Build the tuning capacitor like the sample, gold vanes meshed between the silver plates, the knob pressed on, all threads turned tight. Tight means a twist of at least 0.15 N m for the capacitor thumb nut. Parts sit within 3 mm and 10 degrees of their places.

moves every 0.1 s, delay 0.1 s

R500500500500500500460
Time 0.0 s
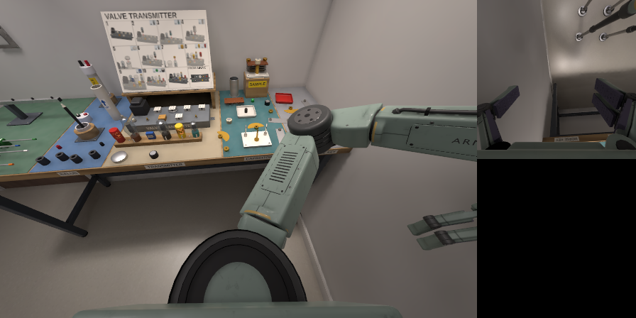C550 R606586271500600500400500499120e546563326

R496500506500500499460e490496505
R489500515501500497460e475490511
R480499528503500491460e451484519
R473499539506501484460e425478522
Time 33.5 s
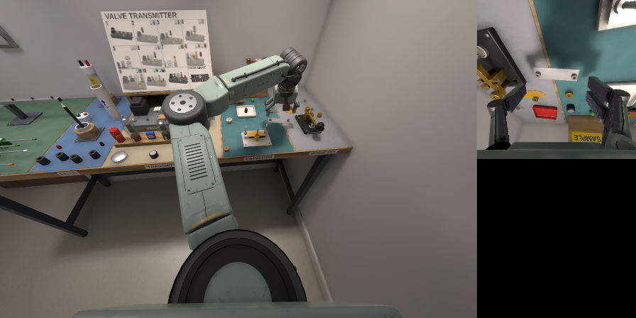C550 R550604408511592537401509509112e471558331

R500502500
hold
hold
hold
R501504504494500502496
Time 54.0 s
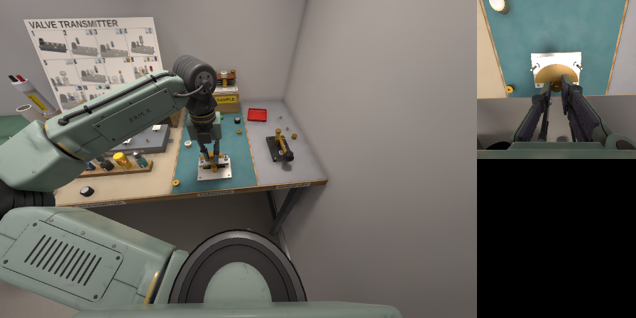C550 R479598335501600500600499507017e417553271

R500505500
R500505500
R500506500
R500505500
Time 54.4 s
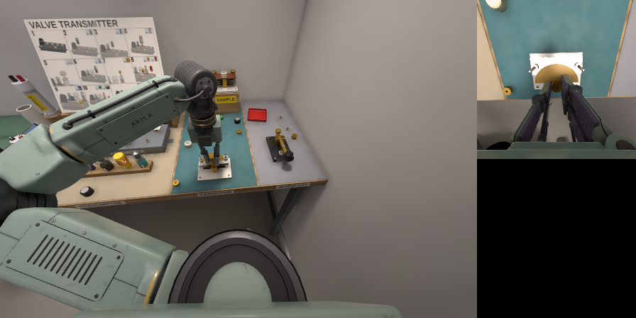C550 R479600335501600501600499508017e417554271

R500505500e500500500
R500506500e500500500
R500506500
R500505500
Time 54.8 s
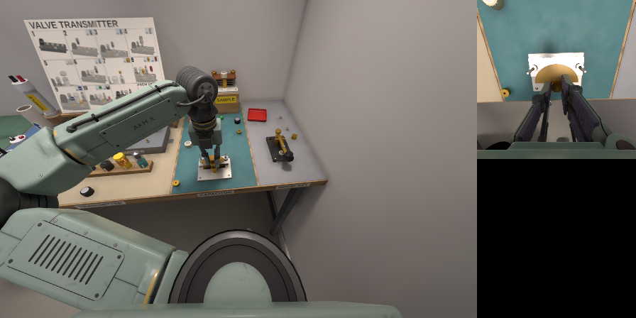C550 R479603335500600500600500507017e416555271

R500505500
R500505500
R500505500
R500504500
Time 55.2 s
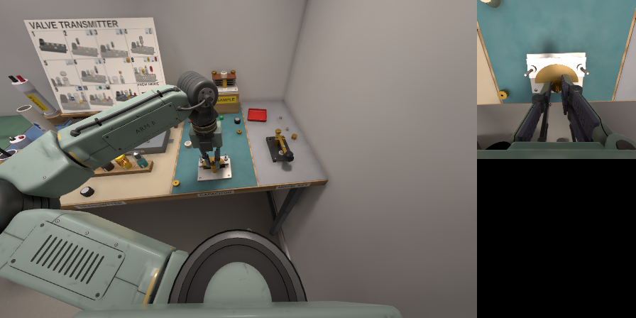C550 R479605335501600501600499508017e416556271

R500502500
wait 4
R500501500
hold
hold
R500501500500500500512
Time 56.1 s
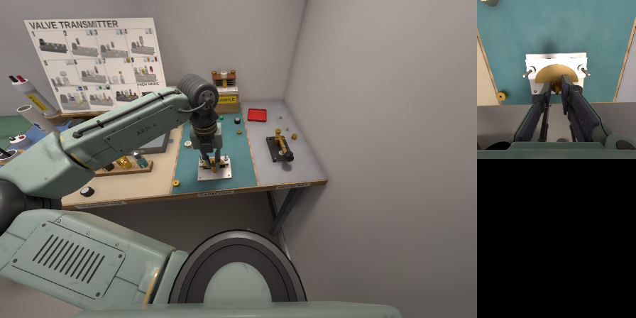C550 R479606335500600501600499507017e416556271

hold
R500500500
hold
hold
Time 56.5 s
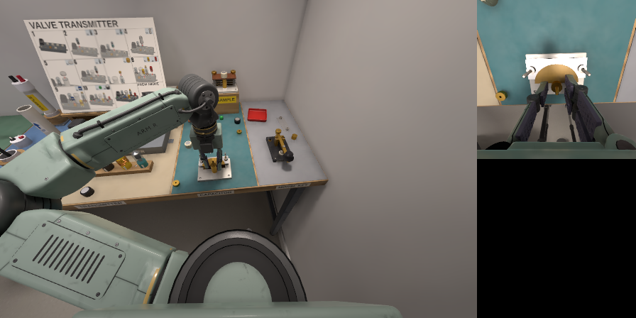C550 R479606335500600501600499507030e416556271

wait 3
R501491500
R501481500500499500500e503489500
R500474500500498500500e504485499
R501470501501495500540e505482498
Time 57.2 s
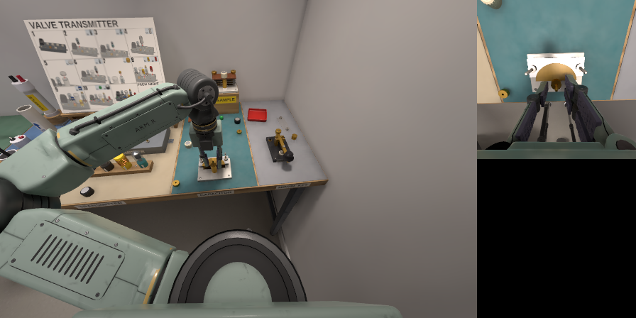C550 R480600335500600501600499508030e417553271

R508465507507489501540e507476498
R516461516514482501540e511470500
R527466525519478499540e511480511
R536477533520477496540e512491524
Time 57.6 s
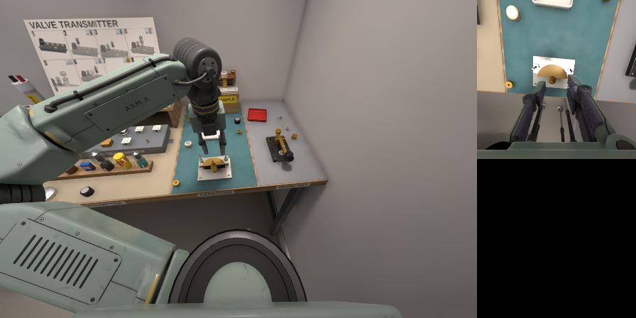C550 R484585339498599514596498527047e421543272

R541488538515477493540e515500540
R542494538508477491540e519502547
R542499538504478489540e523507551
R543500537502478489540e526509550
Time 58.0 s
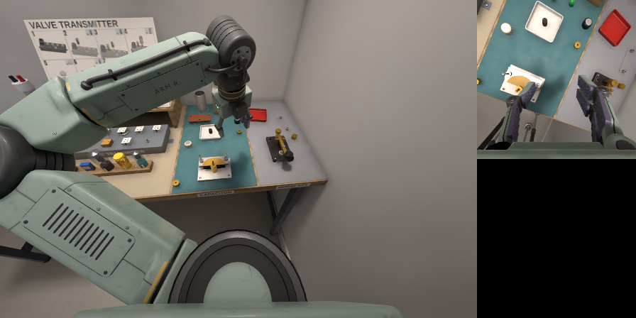C550 R502580355500595531581482556083e429543291

R543501537501478489533e530503545
R544501538501478488500e532500540
R543501538501478488500e533509541
R542501537500479489500e535511539
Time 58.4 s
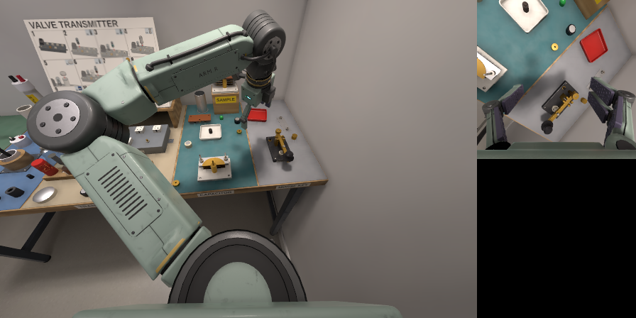C550 R520580371505594533554470578117e443545309

R542503538500479489500e538505533
R543503538500478489500
R542507537500478489500
R541514536500478489500
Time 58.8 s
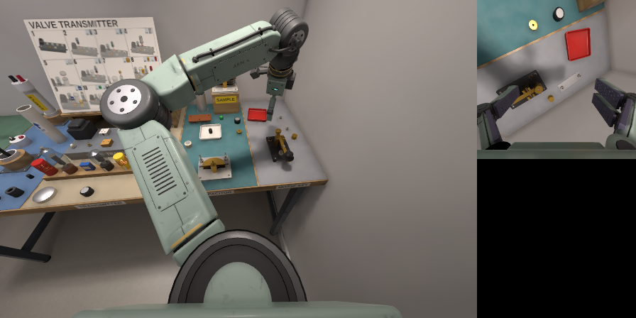C550 R538580387509593534521464591120e460546323

R534527531499480490500e529513519
R527535525499480490500e521516515
R516535516500484492500e510517510
R508530507500488495500e503515506
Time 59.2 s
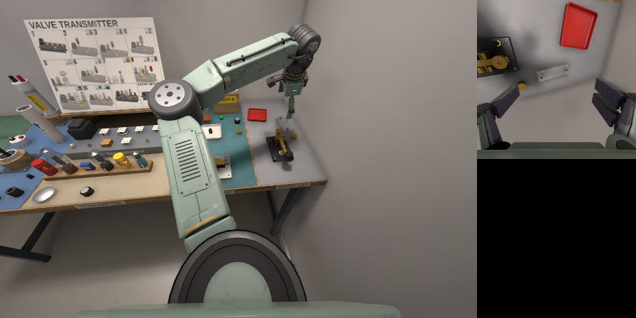C550 R552591398512593536488466593120e470552329

R502522502500492497500e499512503
R500514500500496498500e498507501
R499506500500498499500
hold
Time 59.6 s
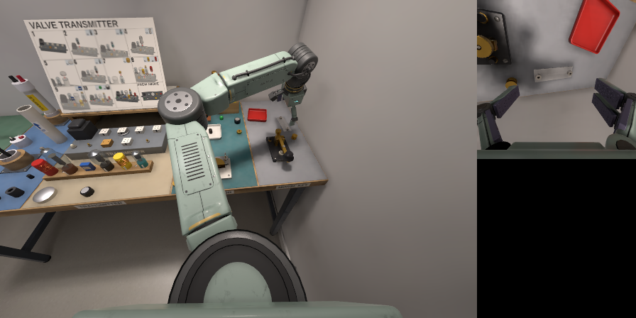C550 R553599399512592537477466591120e470555330

hold
hold
hold
R502507504494501501496
R504515509487502501500
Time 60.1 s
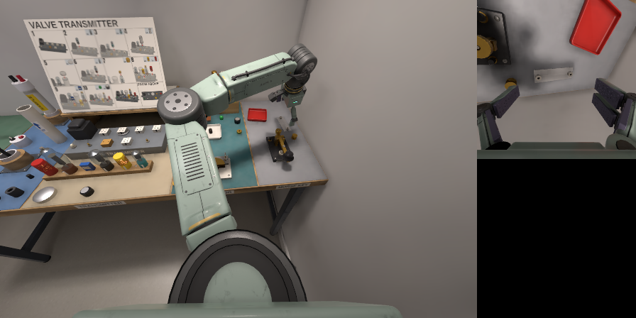C550 R553600400511593534477469592120e471556331

R506522513482502502500
R506526514480503502500
R506525511483502502500
R504523508487501502500
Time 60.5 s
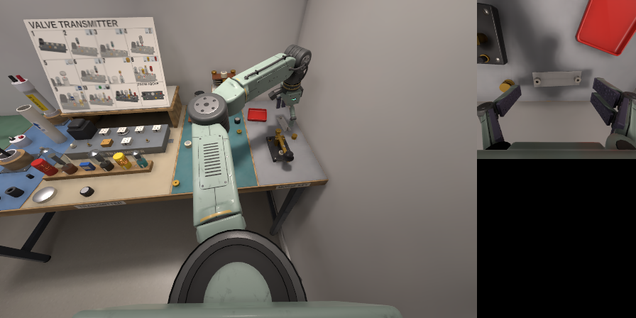C550 R556610405510599507481495598116e488563336

R502519504494501501500
R500515501e503505502
R499510500e497501501
R500505501
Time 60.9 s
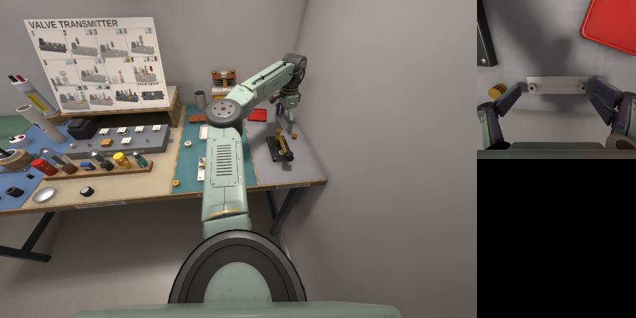C550 R556617406509600501482500598116e492566337

R500502501500500500500
hold
hold
R500500500
hold
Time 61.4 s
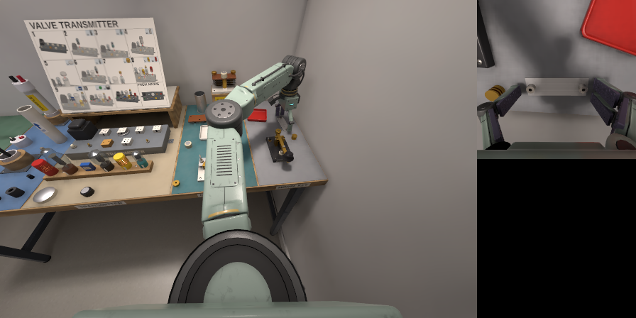C550 R556618407509600501482500598116e492566337

R500500500500500500469
hold
hold
hold
hold
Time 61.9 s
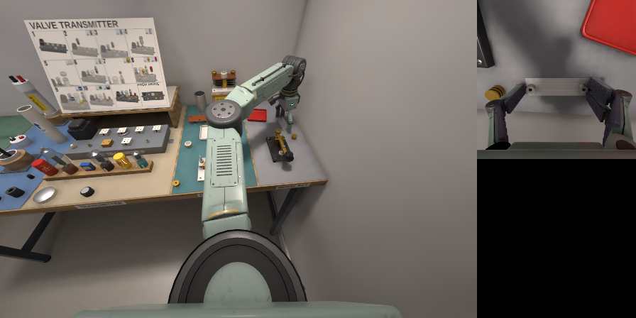C550 R556618407509600501482500598100e492567338

hold
hold
hold
hold
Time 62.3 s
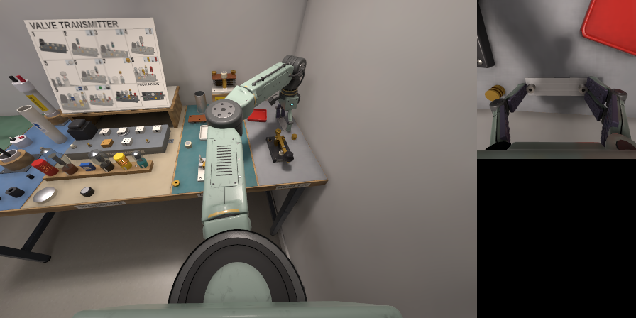C550 R556618407509600501482500598099e492566338

hold
R500491500
R500480500501499500500
R499469499502495500500
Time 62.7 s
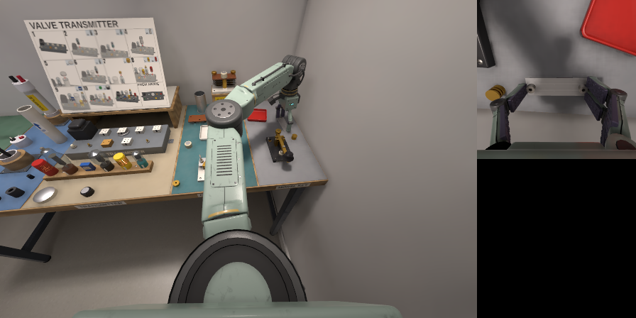C550 R556615407509600501482500598099e493565337

R497464498505490499500
R492455496513484497500e466473489
R485451490520481495500e447468482
R475456480519480494500e440471476
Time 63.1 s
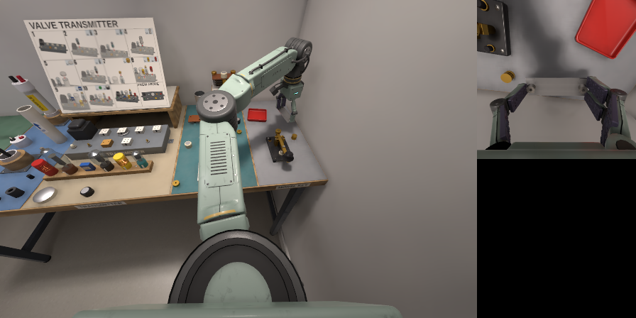C550 R554598405510598517465487593099e480554333

R467466472513480494500e443478473
R462481468504481495500e451486473
R458490465499480495500e456491473
R456497464496480496500e459496473
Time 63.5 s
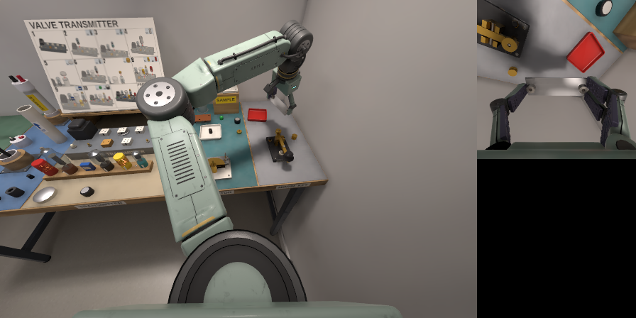C550 R539586393509593536438477575099e457547321

R455500463496480496500e460496470
R456501463496481496500e462497468
R455501462496481496500e463498465
R454500463496480496500e465499462
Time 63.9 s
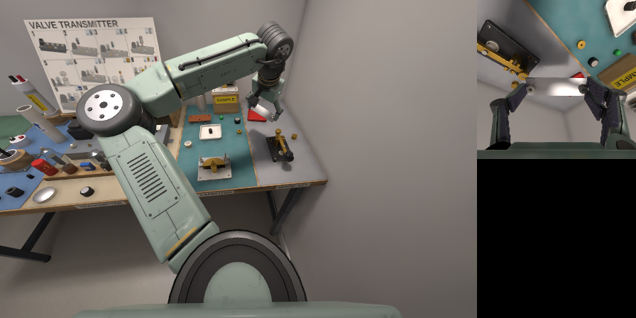C550 R520585377505593535418484554099e440545307

R455500463497480497500e468499461
R456501463497480497500e471500459
R455501463496480497500e473500457
R455503463491480497500e478502461
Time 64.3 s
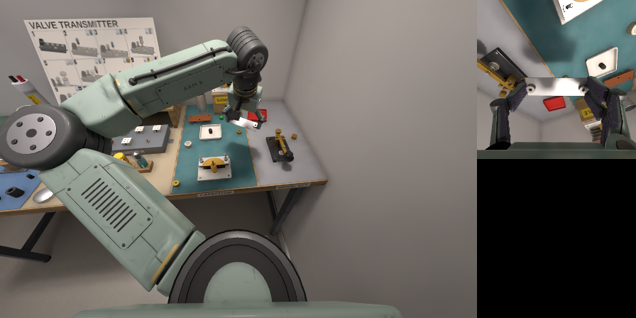C550 R502585361500594533405490528099e427545289

R455505462487480497500e482503465
R460513465485481496500e485507470
R464520469485481495500e487510473
R476523480489485496500
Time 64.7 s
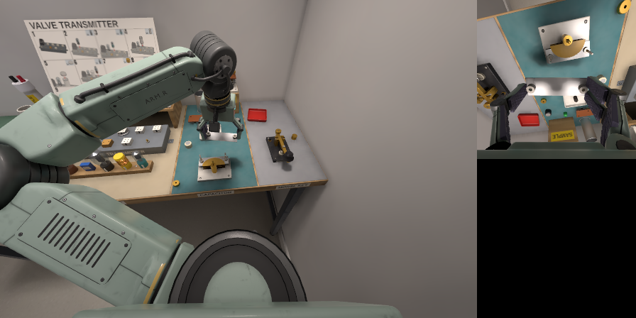C550 R484589346498599517400497501099e420548274

R488522490494491498500
R497516497497496500500
R499509500
R500504501500500500500
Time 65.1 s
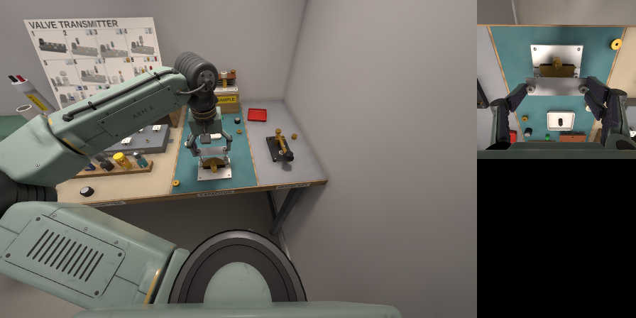C550 R479597342499600508401499489099e418551273

hold
hold
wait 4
R500501500
R500502499
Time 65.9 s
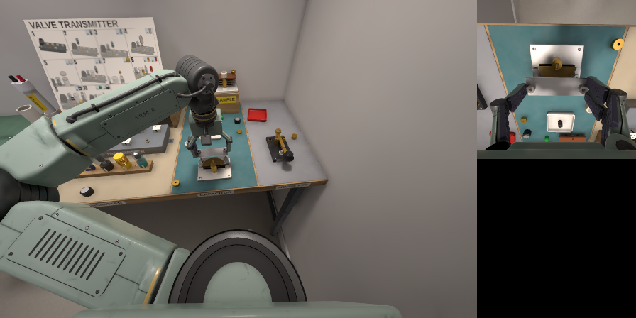C550 R479598342499600508401500489099e418551273

R500504499
R500505500
R500505500
R501505500
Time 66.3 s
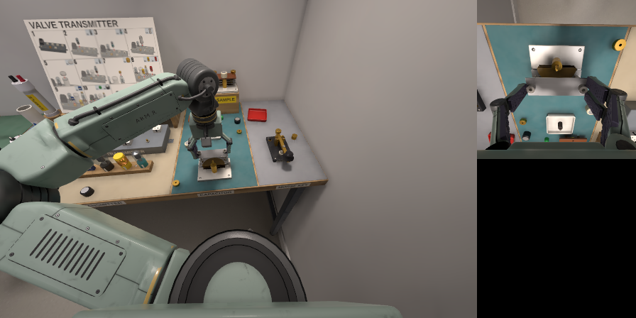C550 R479600342499600508401500489099e418552273

R500505500
R500506500
R500506500
R500505500
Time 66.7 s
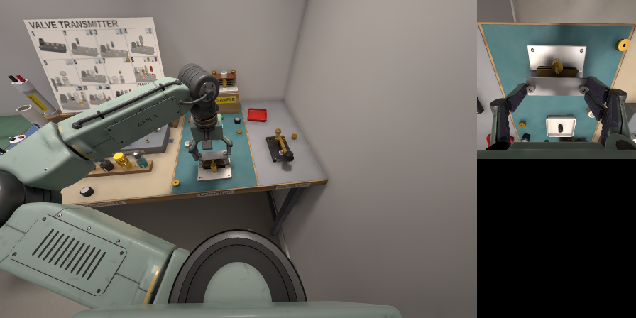C550 R479602342499600508401500489099e417554273

R500505500
R500505500
R500505500
R500505500
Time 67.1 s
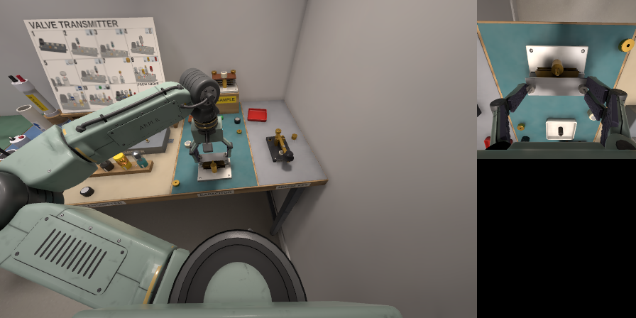C550 R479605342499600508401500489099e417555273

R500506500e499500498
R500506500
R500504500
hold
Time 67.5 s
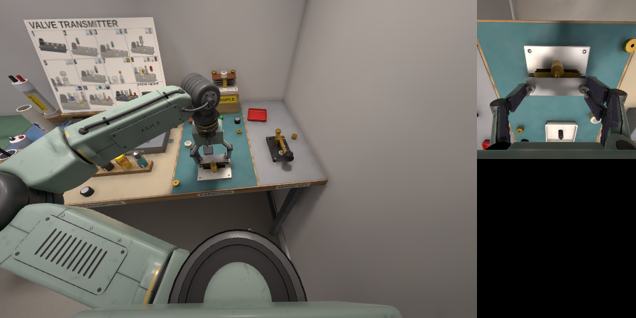C550 R479607342499600508401500489099e417555273

R500501500
R500501500500500500500
hold
R500501500500500500511
R500500500
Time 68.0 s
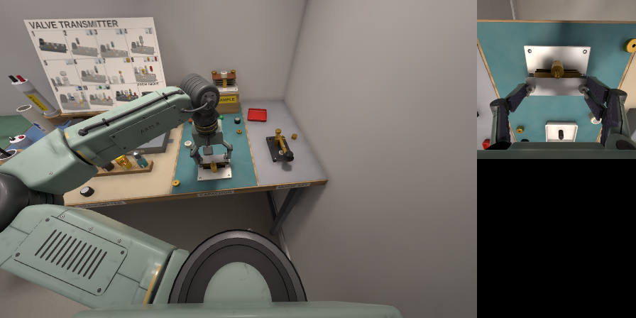C550 R479607342499600509401500489099e417556272

hold
hold
hold
hold
